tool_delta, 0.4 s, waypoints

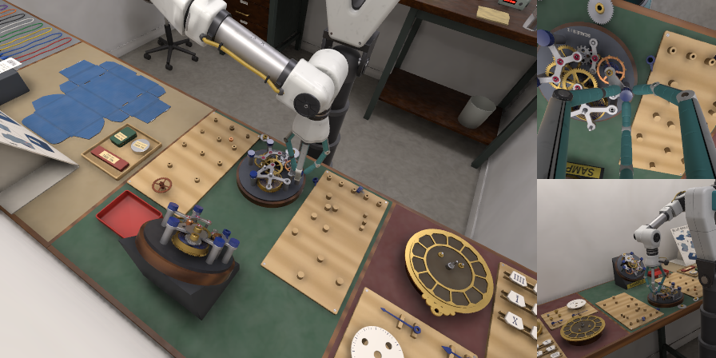R 132 608 496, 1 100 0, 67 0 -74, 21, tips 0 -17 199, 15 9 199, -14 8 200. Camera 1547, 6 79 61, 100 -8 0

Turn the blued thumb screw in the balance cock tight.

R500499501500500478481t500507498i492494497m510494496
